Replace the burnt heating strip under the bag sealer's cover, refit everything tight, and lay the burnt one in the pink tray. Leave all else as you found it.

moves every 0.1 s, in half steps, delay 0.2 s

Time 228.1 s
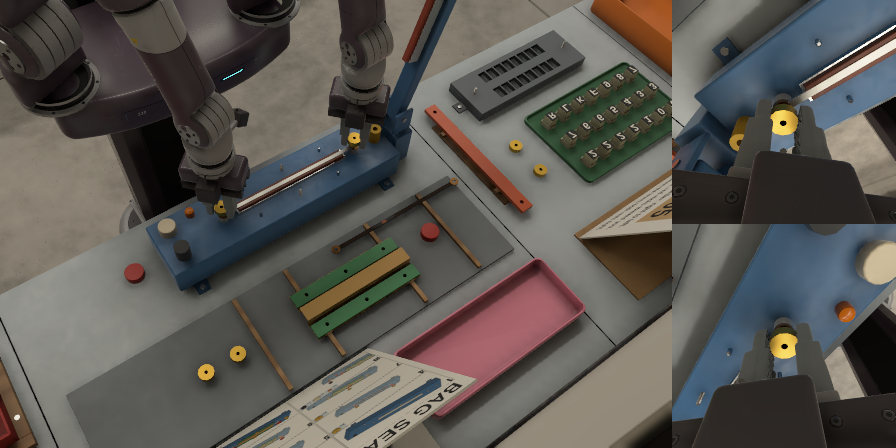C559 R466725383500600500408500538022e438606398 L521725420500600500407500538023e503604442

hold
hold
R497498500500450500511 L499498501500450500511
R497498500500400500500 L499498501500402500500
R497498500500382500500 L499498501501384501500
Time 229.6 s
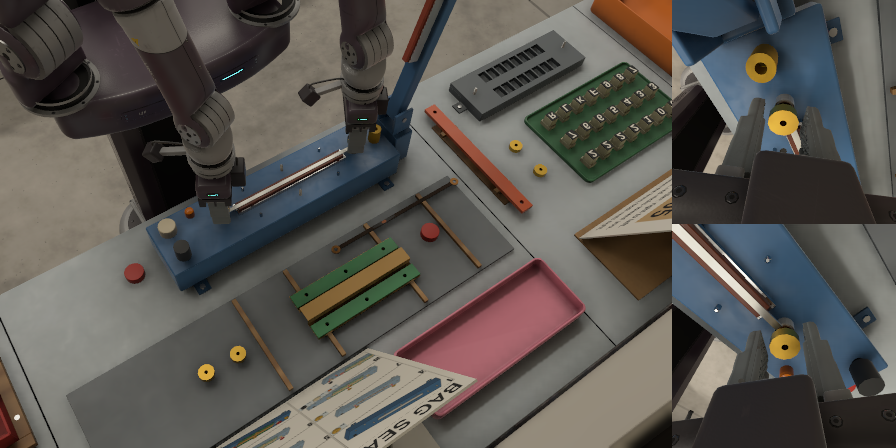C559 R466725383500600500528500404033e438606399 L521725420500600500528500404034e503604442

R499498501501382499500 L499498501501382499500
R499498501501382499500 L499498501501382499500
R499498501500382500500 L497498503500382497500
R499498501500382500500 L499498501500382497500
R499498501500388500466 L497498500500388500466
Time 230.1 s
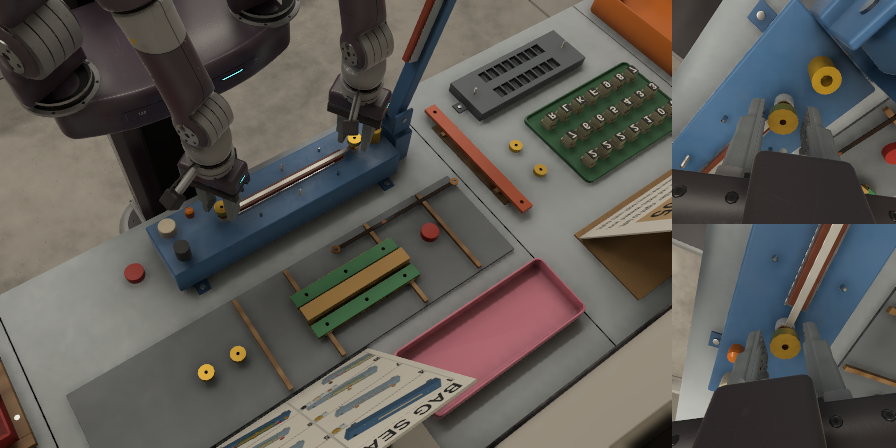C559 R465725383500600500598500483033e438606398 L521725421500600500598500483034e503604442

R499500499500430500500 L499500501500430500500
R497500500500476500500 L499500501500476500500
hold
R497500500500508500500 L499500501500508500500
R497500500499550499500 L499500501500550500500
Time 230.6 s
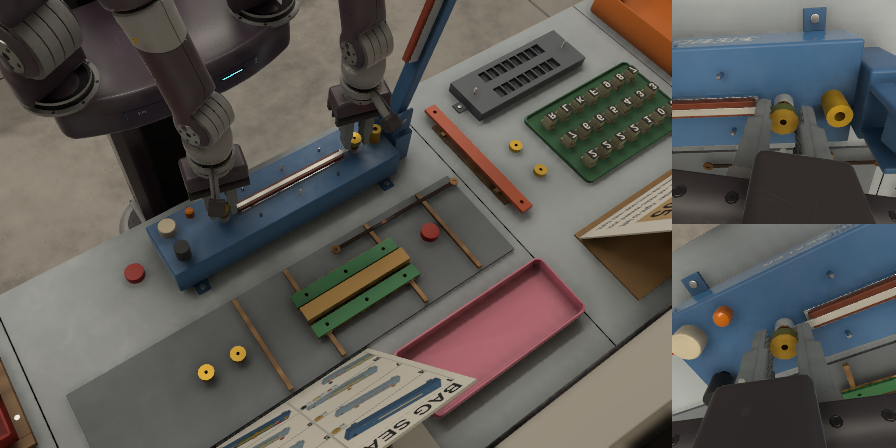C559 R466725383500600500593500536023e438606398 L521724420500600500593500536024e503604442

R497500500499596499500 L499500501500596500500
R497500500500616500500 L499500501500616500500
R497500500500620500500 L499500501500620500500
R497500500500620500500 L499500501499620501500
R497500500500622500500 L499500501499620501500
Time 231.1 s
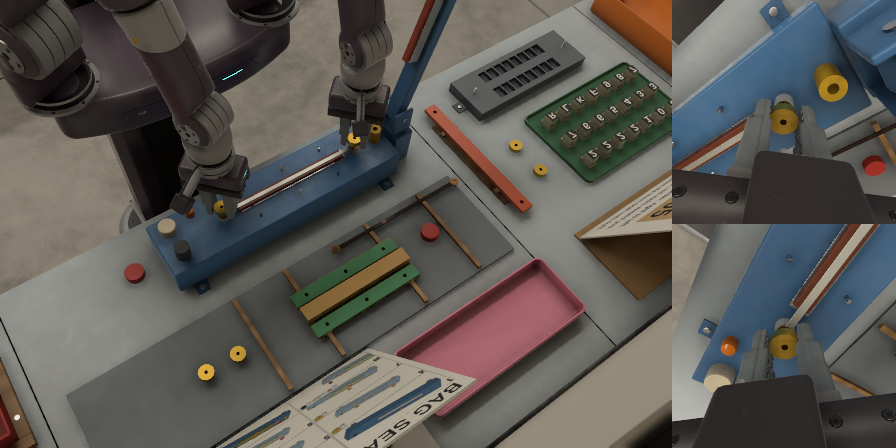C559 R466725383500600500591500458023e438606398 L521724420501600500591500458024e503604442

R497500500500622500500 L499500501500620500500
R497500500499620501500 L499500501500620500500
R497500500499620501500 L499500501500620500500
R497500500500620500500 L499500501499620501500
R497500500500618500500 L499500501499620501500
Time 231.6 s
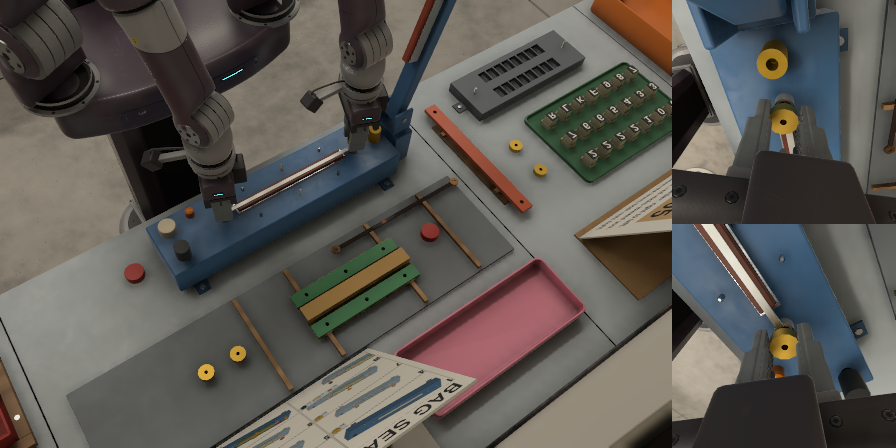C559 R466725383500600500501500400023e438606398 L521725421500600500502500400024e503603442

R497500500499618501500 L499500501500618500500
R497500500499620501500 L499500501500620500500
R497500500499620501500 L497500500499620501500
R496500502499620501500 L497500500499620501500
R497500500499618501500 L497500500499618501500
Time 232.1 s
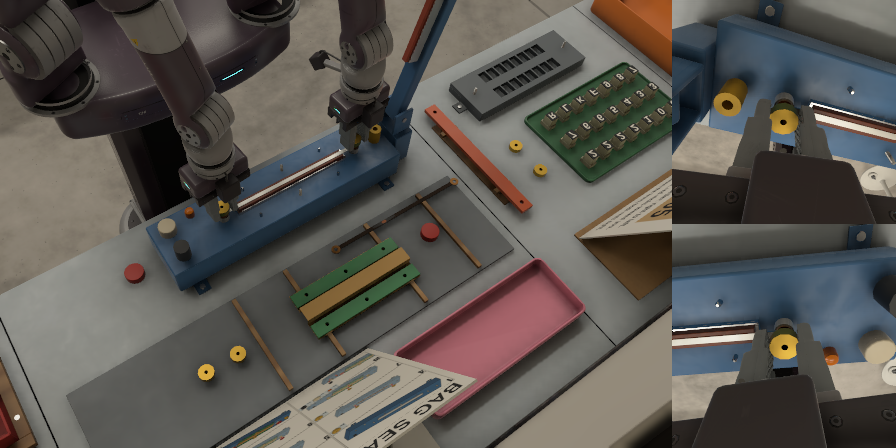C559 R466725383500600500411500455023e438606398 L521725421500600500411500455024e503604442

R499500501499618501500 L497500500499618501500
R499500501500610500500 L497500500500610503500
R499500501500570500500 L497500500500570503500
hold
R499500501500504500500 L497500500500504500500
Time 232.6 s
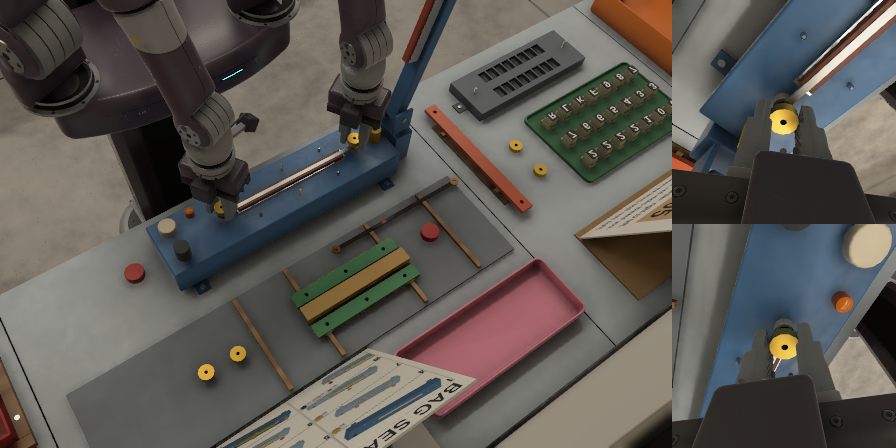C559 R466725383500600500412500547023e438606398 L521725421500600500412500547024e503604442

hold
hold
L499498501500500500500
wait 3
R499500501500450500510 L497498500500448500510
R499500501500400500500 L497500500500398500500
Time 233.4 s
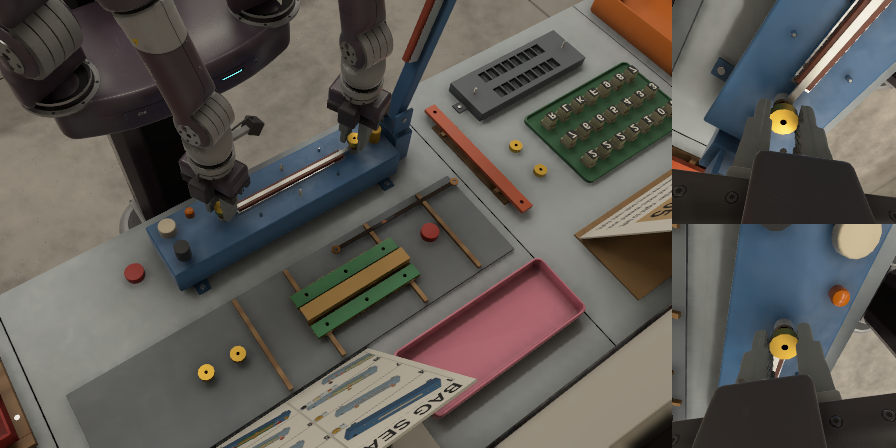C559 R466725383500600500413500549023e438606398 L521725421500600500413500549024e503604442

R499500501500382500500 L497500500500382500500
R497498500500382500500 L499498501500382500500
R497498500500382500500 L499498501501382499500
R499498501500382500500 L499498501501382499500
R499498501501380501500 L497498500500380500500
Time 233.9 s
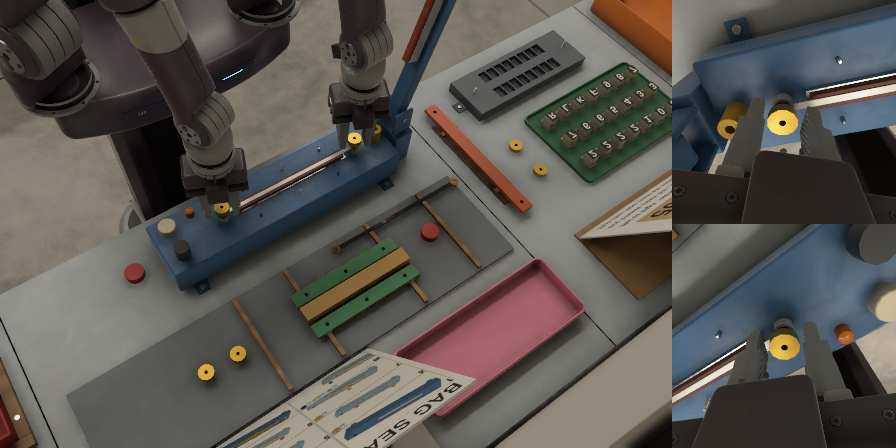C559 R465725383500600500408500461033e438606398 L521725421500600500408500460034e503604442

R499498501501380501500 L499498501500380500500
R500498500500382500500 L499498501500382500500
R499500501501382499500 L499500501501382499500
R499500501501380499500 L497500500501380499500
R497498500500382500500 L497498500500382500500
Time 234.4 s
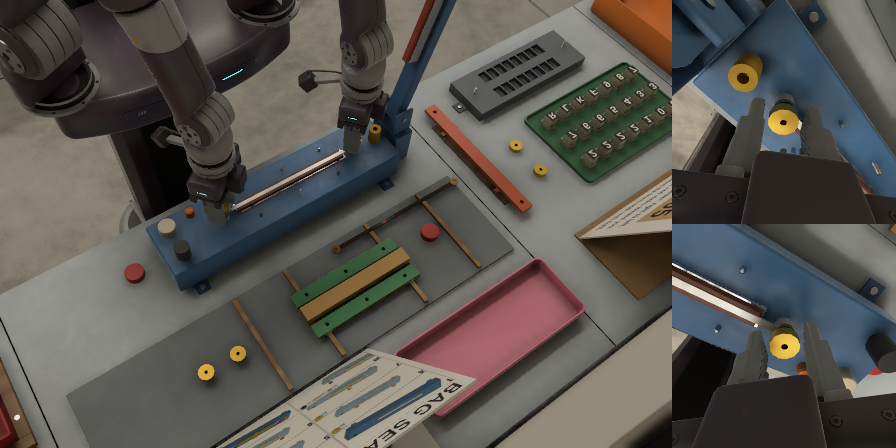C559 R466725383500600500495500400033e438606398 L521725421500600500495500400034e504604442

R497498500500382500500 L499498501499382499500
R499498501500382500500 L499498501501382499500
R499498501500382500500 L499498501501382499500
R499498501500382500500 L499498501501382499500
R499500501501380499500 L499498501501380499500
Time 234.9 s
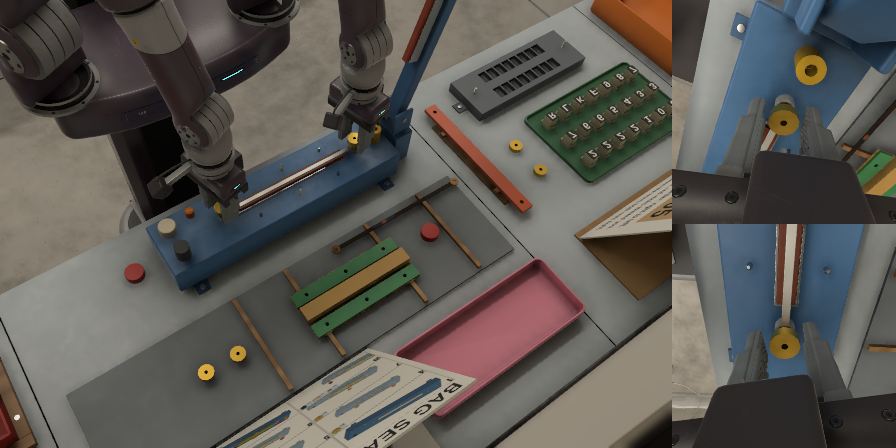C559 R466725383500600500587500451033e438606398 L521725421500600500587500451034e504604442

R499500501501388499466 L499498501500388497466
R497498500500430500500 L497498500499432499500
L497498500500476500500
hold
R497498500499508499500 L497498500500508500500
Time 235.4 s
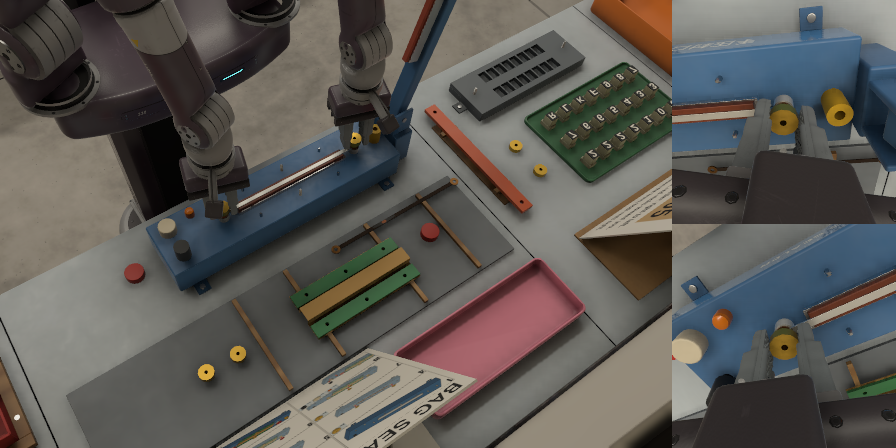C559 R466725383500600500594500535024e438606398 L521725421500600500594500535024e503604442

R497498500499550499500 L497498500500550500500
R497498500500594500500 L497498500499594501500
R497498500500616500500 L497498500499616501500
R497498500500618500500 L497498500499618501500
R497498500500618500500 L497498500499618501500
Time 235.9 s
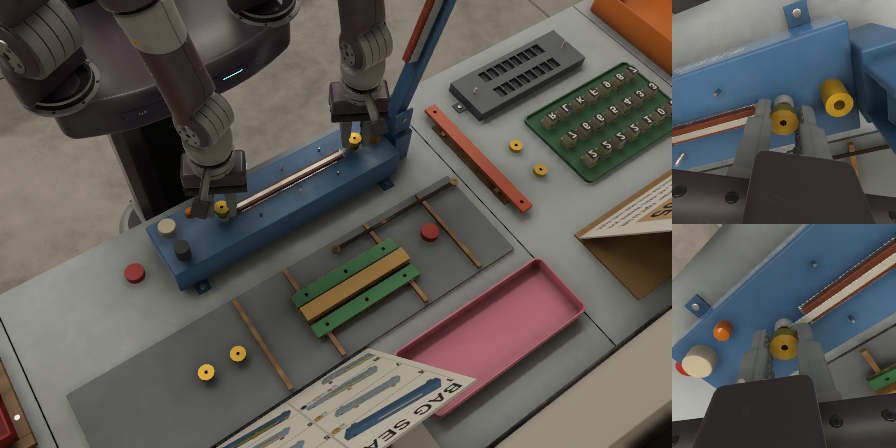C559 R466725383500600500599500489024e438606398 L521725421500600500599500489024e503604442

R497498500499618501500 L497498500499618501500
R497498500499618501500 L497498500499618501500
R497498500499618501500 L497498500500618500500
R497498500499620501500 L497498500500620500500
R497498500500620500500 L497498500499620501500
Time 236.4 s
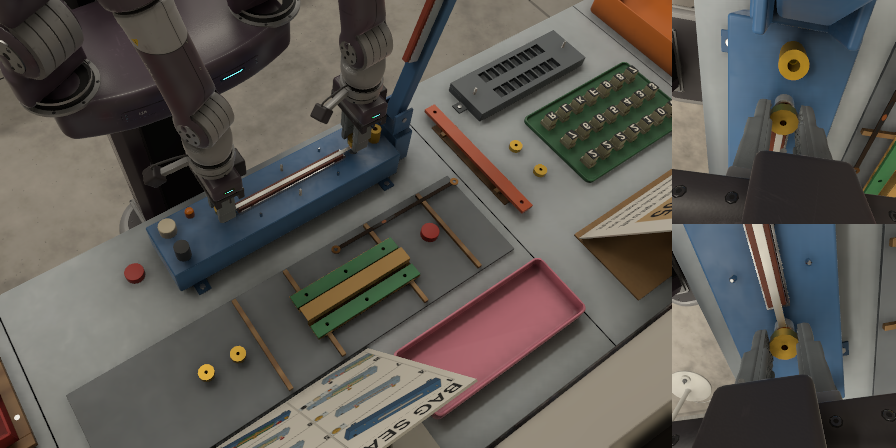C559 R466725383500600500535500406024e438606398 L521725421500600500535500406024e503603442

R497498500499618499500 L497498500499618501500
R497498500499618501500 L497498500500618500500
R497498500499618501500 L497498500500618500500
R497498500499618501500 L497498500499618501500
R497498500499618501500 L497498500499618501500
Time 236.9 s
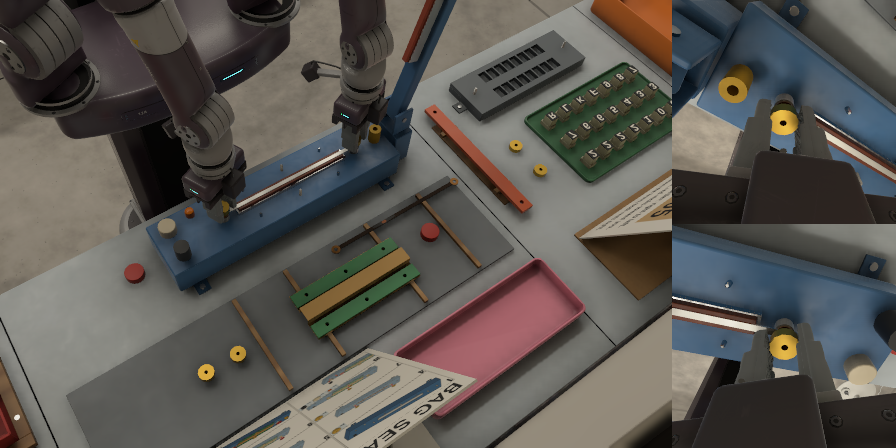C559 R466725383500600500431500428024e438606398 L521725421500600500431500428024e504604442

R497498500499618501500 L497498500499618501500
R497498500499620501500 L497498500499620501500
R497498500499610501500 L499500501499610501500
R497498500499568501500 L499498501500570500500
R497498500499524501500
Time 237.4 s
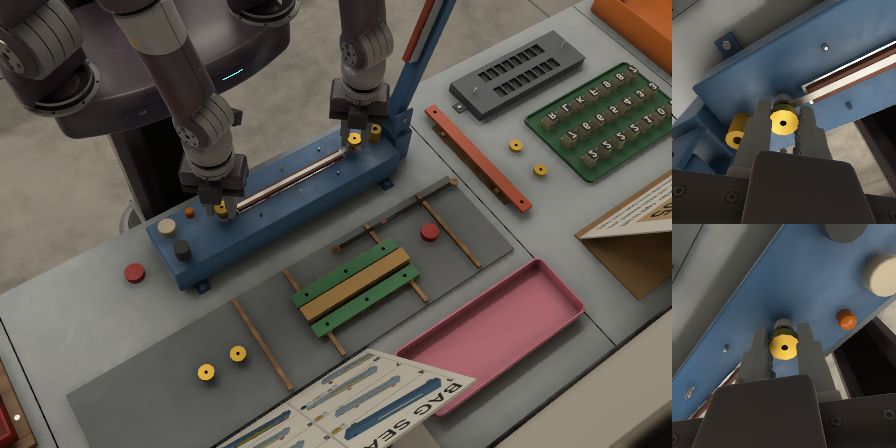C559 R466725383500600501405500530024e438606398 L521725420500600500404500530024e504604442

hold
hold
R497498500499450501510 L497498500501450499511
R497498500499402501500 L497498500501402499500
R499498501500384500500 L499498501500384500500
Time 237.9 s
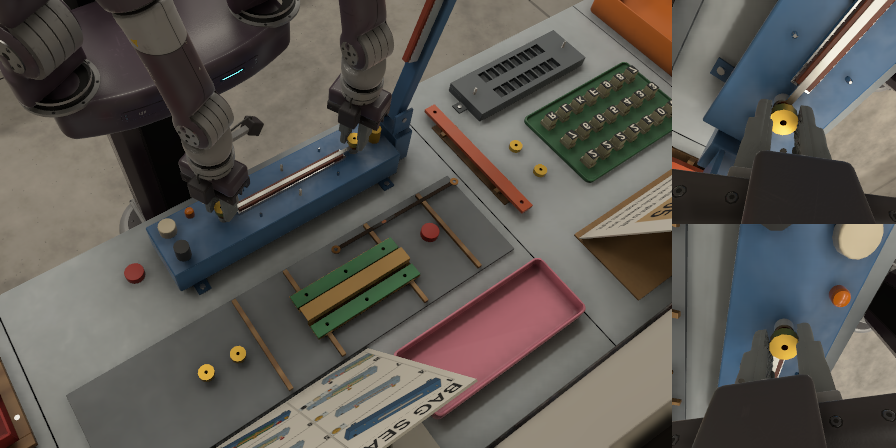C559 R466725383500600500410500544027e438606398 L521725421500600500410500544024e503604442

R499498501501382501500 L499500501500382500500
R499498501501380501500 L499500501501380499500
R499500501500382500500 L499498501501382499500
R497500500500382500500 L499498501500382500500
R497498500500382500500 L499498501500382500500
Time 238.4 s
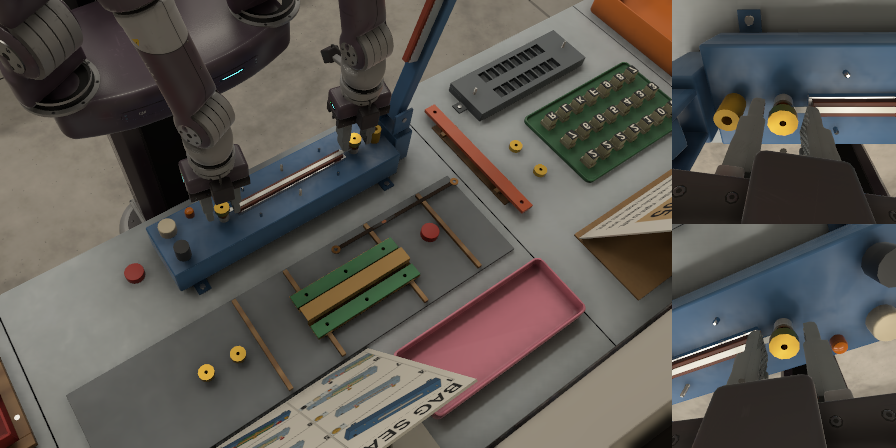C559 R466725383500600500419500441034e438606398 L521725420500600500419500441034e504604442

R499498501500382500500 L497498500500380500500
R499498501501382499500 L496498502500380500500
R499498501500380500500 L499498501501380499500
R499498501500382500500 L499498501501382499500
R499500501500382500500 L499498501501382499500
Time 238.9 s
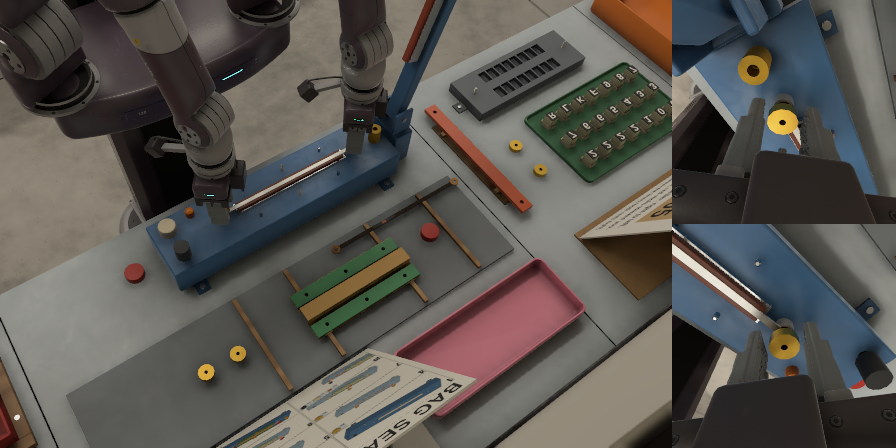C559 R466725382500600500517500401034e438606398 L521725421500600500518500402034e504604442

R497500500500380500500 L499498501500382500500
R496498502500380500500 L499498501499382499500
R497498503500382500500 L499498501500382497500
R499498501500382500500 L497498500501382499500
R499498501500390500466 L497498500501388499466
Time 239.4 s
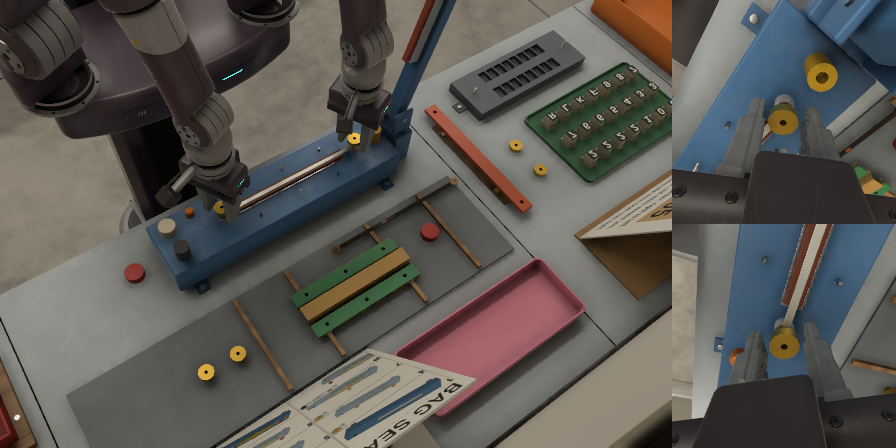C559 R466725383500600500596500472034e438606398 L521725421500600500596500472034e504604442

R499498501501432499500 L499500501500432500500
R499500501501474499500 L499500501500476500500
R499500501500496500500 L499500501500496500500
R497500500500508500500 L499500501500508500500
R497500500500550500500 L499500501500550500500
